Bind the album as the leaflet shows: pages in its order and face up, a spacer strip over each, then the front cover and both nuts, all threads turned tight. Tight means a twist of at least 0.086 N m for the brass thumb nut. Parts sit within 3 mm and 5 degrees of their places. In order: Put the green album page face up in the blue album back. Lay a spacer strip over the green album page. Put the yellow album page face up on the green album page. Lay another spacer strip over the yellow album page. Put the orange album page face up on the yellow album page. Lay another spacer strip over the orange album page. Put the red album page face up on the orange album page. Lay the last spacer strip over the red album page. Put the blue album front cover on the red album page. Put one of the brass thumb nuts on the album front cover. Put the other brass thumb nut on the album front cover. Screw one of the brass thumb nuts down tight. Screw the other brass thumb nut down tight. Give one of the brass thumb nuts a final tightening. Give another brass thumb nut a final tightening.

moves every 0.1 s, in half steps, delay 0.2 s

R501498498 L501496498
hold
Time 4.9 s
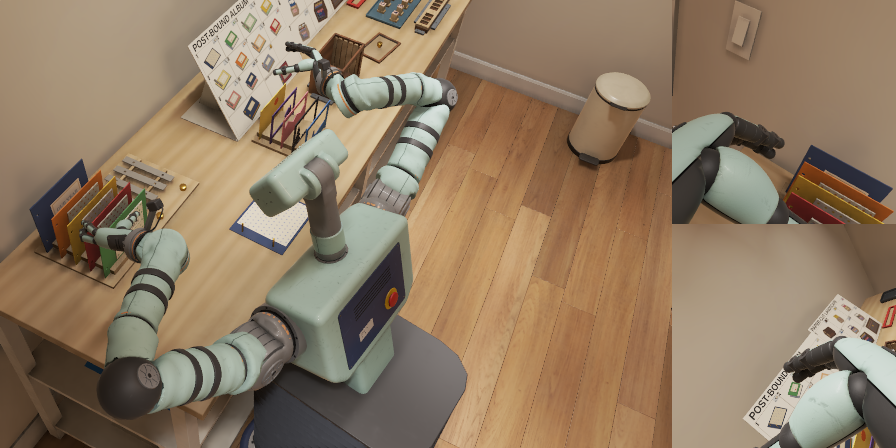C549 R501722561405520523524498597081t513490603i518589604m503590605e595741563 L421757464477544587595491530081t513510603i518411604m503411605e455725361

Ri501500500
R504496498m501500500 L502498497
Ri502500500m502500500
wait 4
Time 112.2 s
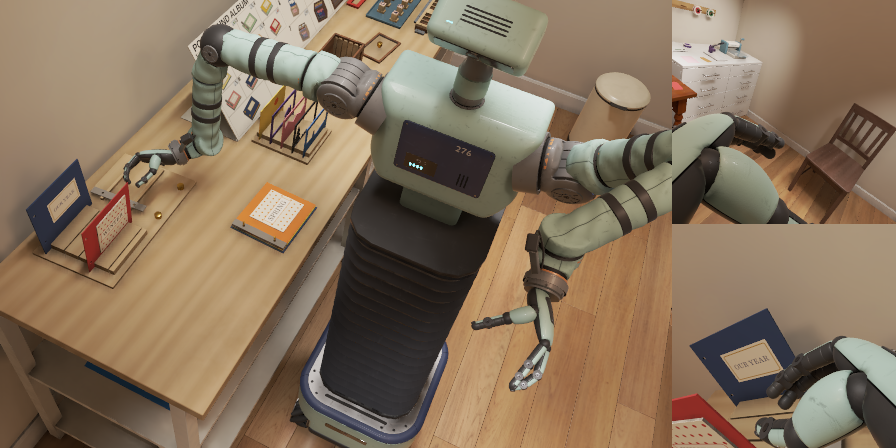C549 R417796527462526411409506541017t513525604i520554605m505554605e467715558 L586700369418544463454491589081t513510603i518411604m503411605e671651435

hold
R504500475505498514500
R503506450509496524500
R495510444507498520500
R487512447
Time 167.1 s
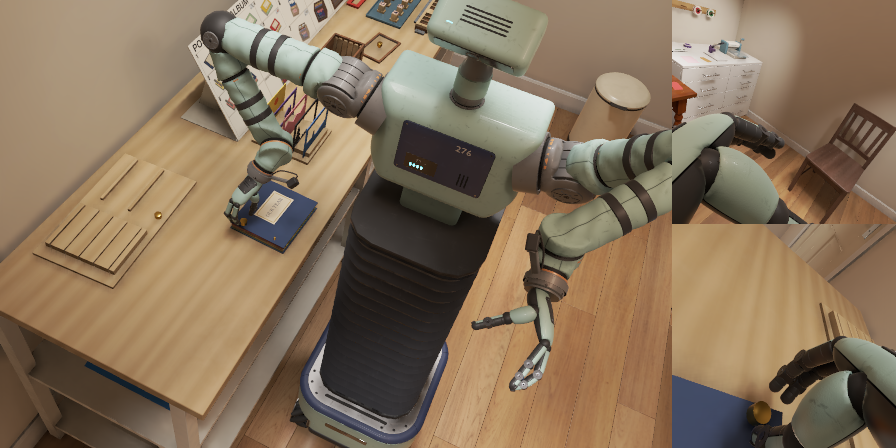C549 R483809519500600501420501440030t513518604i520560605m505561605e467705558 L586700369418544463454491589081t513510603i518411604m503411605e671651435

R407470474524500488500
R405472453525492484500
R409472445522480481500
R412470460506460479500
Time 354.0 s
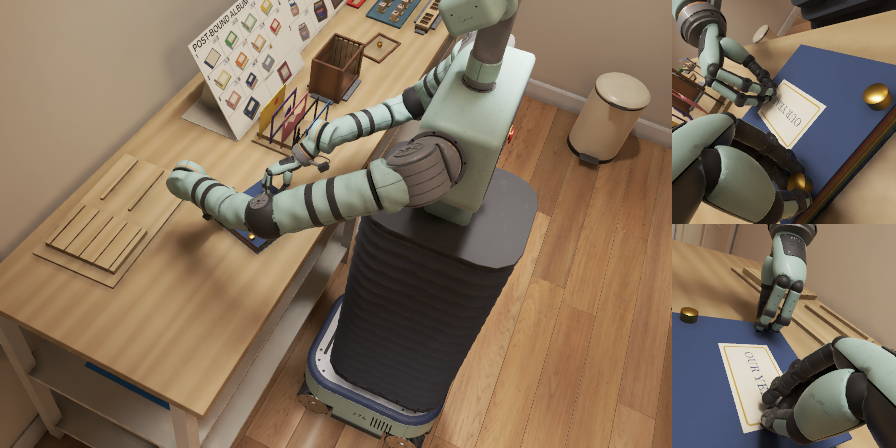C549 R501815541489591461401485494002t512532604i520546606m505547605e592776599 L472815523500600501424500435009t513473605i521450606m505453604e499742464

hold
Rt501500500
L500498500500500500500
hold
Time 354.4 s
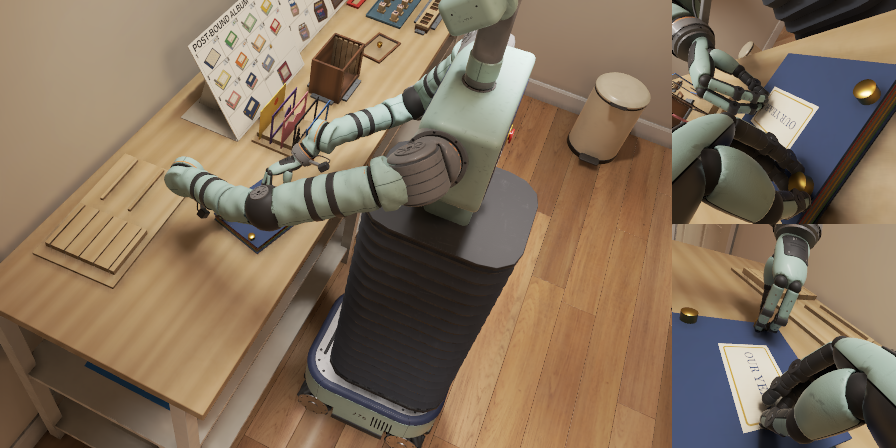C549 R501815541489591461401485494002t513532605i520546606m505547605e592776599 L472815523500600500420500440008t512472604i521450606m505454604e499742467

hold
Li497515494m500505498
L500498500500500500500
hold
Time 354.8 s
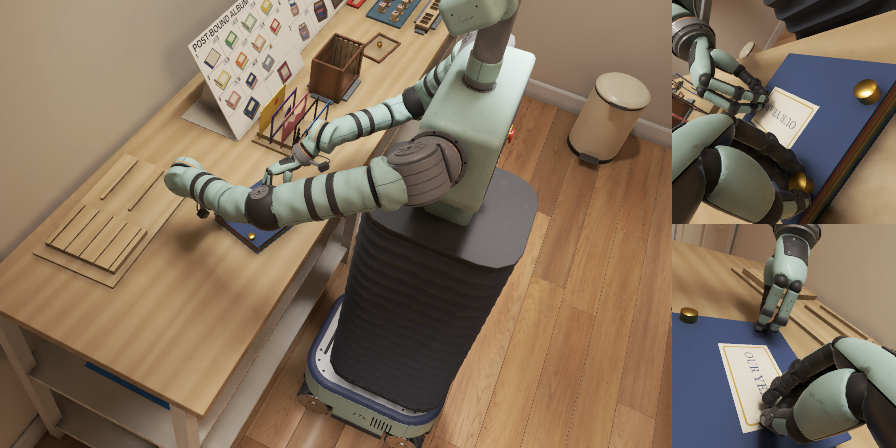C549 R501815541489591461401485494002t513532604i520546606m505547605e592776599 L472815523500600501420500439008t512472604i521450606m505454604e499742467

hold
hold
Lt501483494i496511496m499503499
L501498498t500494499i499504499m500501500
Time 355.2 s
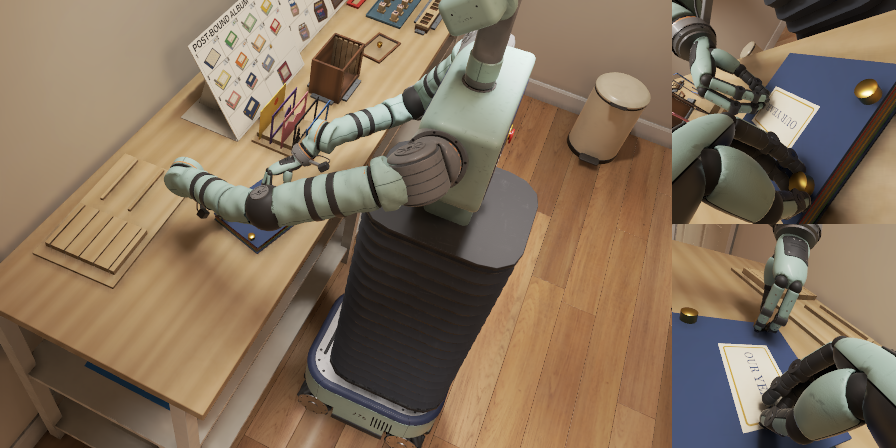C549 R501815541489591461401485494002t513532604i520546606m505547605e592776599 L472815523500600501421500439008t512472604i522450606m506454604e499742467

L502496497497502500500t500501500i500499500m500499500
Lt500501500i501499500
Lt500501500i500498500m500498500
Lt500502499i500498499m500498499
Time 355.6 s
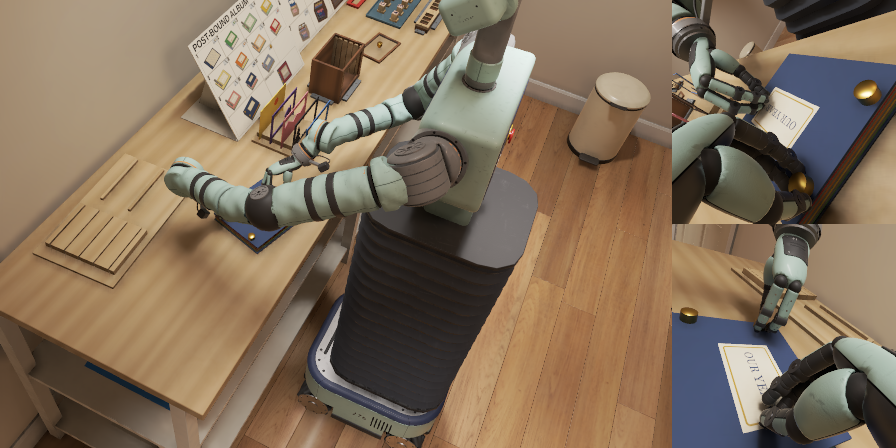C549 R501815541489591461401485494002t513532604i520546606m505547605e592776599 L472815523500600500420500440010t512474605i522449606m506453605e499741467

Lt501505499i500493499m500493499
Rm499508504 Lt501506499i499494499m500491500
Lt501503500m500490501
Li498499500m500496501
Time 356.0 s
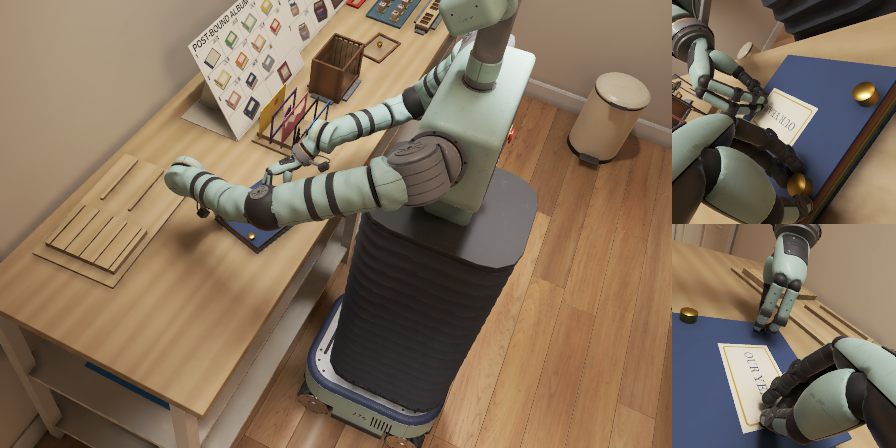C549 R501815541489591461401485494002t513532604i520546606m505547605e592776599 L472815523500600500420500440019t512477604i522445605m506448604e499741467

L499498502500494500500
Rm500507504 L499498502500466500500t500499500
L500498500500436500500m500501500
L501498498502424501500
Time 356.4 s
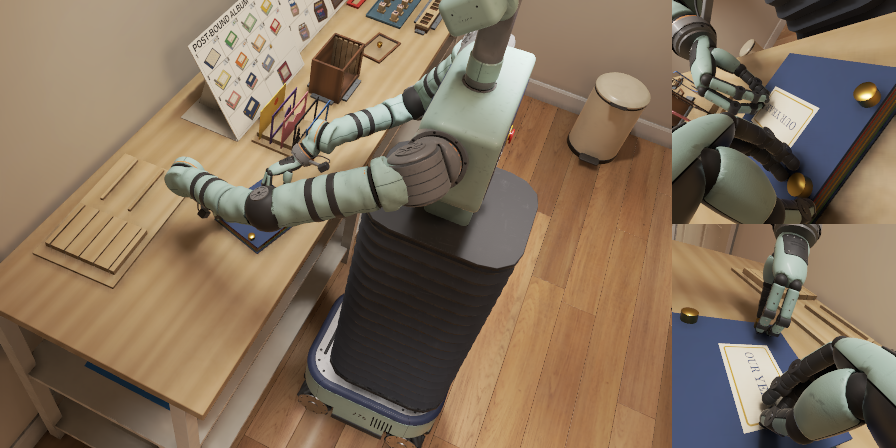C549 R501815541489591461401485494002t513532604i520546606m505547605e592776599 L472815523500600499424499435025t513480604i520442605m506442605e499741466

L501498498502422501500
L502498501503420500500
R503518502 L500498503503426500500
Rm500507505 L500496503503454500500
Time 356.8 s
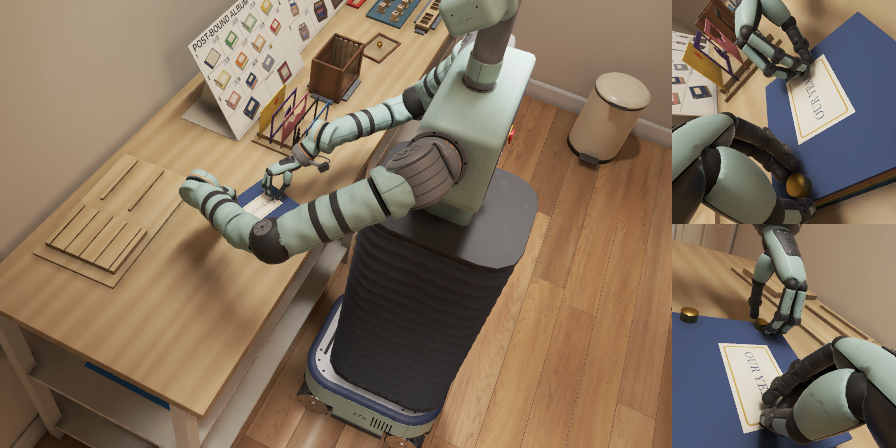C549 R501815541489591461401485494002t513532604i520546606m505547605e592776599 L472815523500600499471499404024t513479604i520442605m506442605e503745450

hold
hold
hold
hold
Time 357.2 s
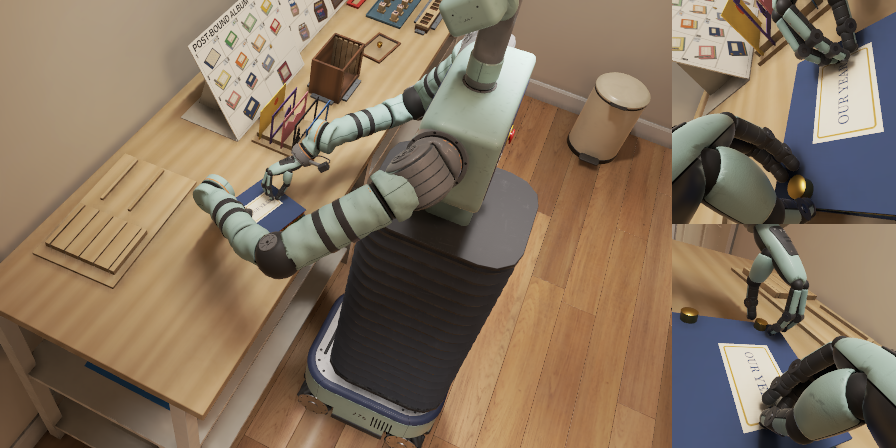C549 R501815541489591461401485494002t513532604i520546606m505547605e592776599 L472815523500600500498500400024t513479604i520442605m506442605e506747442

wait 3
L500500500
L501500498499500502500t500498500i500502500m500502500
Lt500496500i500505500m500504500
Lm500504500
